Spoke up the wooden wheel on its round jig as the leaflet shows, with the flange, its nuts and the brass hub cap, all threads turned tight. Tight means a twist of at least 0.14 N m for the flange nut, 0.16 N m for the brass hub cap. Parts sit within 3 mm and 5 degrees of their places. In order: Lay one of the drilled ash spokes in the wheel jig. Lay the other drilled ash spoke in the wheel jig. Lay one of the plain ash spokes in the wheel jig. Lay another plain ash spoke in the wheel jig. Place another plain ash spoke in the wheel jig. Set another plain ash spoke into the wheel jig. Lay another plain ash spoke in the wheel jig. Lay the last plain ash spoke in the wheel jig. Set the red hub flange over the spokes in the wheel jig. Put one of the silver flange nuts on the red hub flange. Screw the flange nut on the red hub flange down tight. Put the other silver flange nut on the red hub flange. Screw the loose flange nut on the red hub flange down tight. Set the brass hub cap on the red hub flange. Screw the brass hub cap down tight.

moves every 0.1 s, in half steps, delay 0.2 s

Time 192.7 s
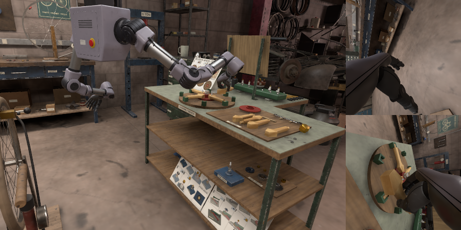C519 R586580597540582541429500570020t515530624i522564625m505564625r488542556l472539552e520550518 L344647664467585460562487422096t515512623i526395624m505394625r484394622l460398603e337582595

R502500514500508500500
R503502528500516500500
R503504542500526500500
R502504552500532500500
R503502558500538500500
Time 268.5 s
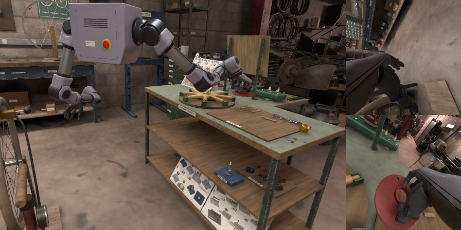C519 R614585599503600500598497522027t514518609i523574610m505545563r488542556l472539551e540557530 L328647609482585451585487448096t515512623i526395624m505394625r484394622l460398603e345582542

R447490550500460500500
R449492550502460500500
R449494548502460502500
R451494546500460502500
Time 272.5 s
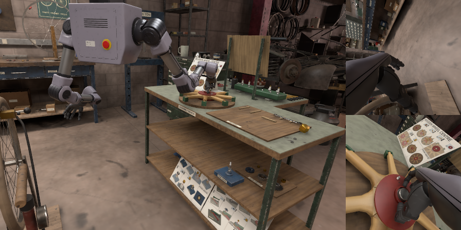C519 R565598644504600501511499599027t515517609i523574610m505545563r488543555l472540551e519567554 L329647609482585451585487448096t515512623i526395624m505394625r484394622l460398603e345582542

hold
hold
R500496502
hold
hold
hold
R500496502
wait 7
R500500502t503518495i498484494
R502502502t501507498i499493498
R502504502t500499500i500500501
Ri500501500
hold
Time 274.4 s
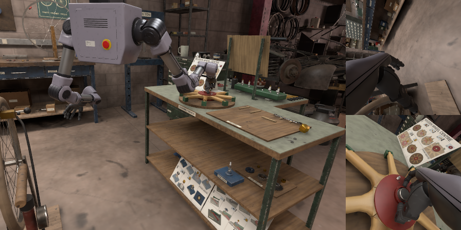C519 R565598644504600501511498599028t515517609i523574610m505545563r488543555l472540551e518567554 L329647609482585451585487448096t515512623i526395624m505394625r484394622l460398603e345582542

Rt500499500i500501499
R500502500t499498500i500503500
R500488500t499496502i500504502
R500466500i500503502
R500436500i500501501m500500501r500500501
R500420500t501501500m500499505r500498505l500499504
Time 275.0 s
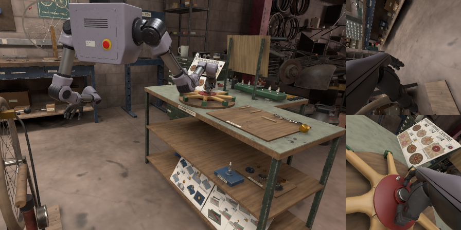C519 R566598644504600501512498599033t515513609i524578610m505545563r488543555l472540551e519567554 L329647609482585451585487448096t515512623i526395624m505394625r484394622l460398603e345582542

R500428500t501502499m500500506r500499505
R500446500498500500500i500499500m500500506r500499505l500499504
R500472498m500500506r500499505l500499504
R500488500t500501500m500499505r500499505l500499504
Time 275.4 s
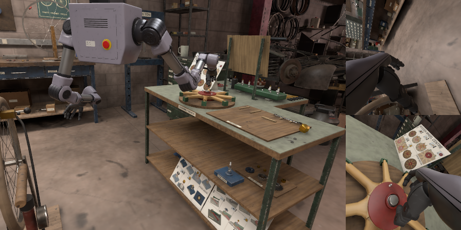C519 R566583644505600501512498599034t515513611i524579611m505544567r488542559l473539554e522564556 L329647610483585451585487448096t515512623i526395624m505394625r484394622l460398603e345582542

Rr500499504l500499503
Rm500500502l500499502
hold
hold
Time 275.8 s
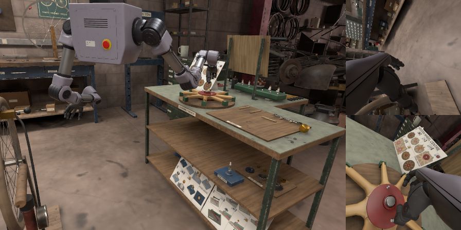C519 R566580644505600501512499599032t516514610i524578611m505543573r489541565l473538559e522562557 L329647609482585451585487448096t515512623i526395624m505394625r484394622l460398603e345582542

R500502500
hold
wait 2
B498498497
B491492487
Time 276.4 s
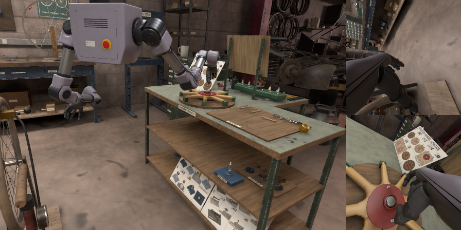C519 R566580644505600501512499599032t516514610i524578611m505544574r489540566l473537559e522562557 L329647609482585451585487448096t515512623i526395624m505394625r484394622l460398603e345582542

B479483472
R503500492 B467475457
B458468445
B453464439
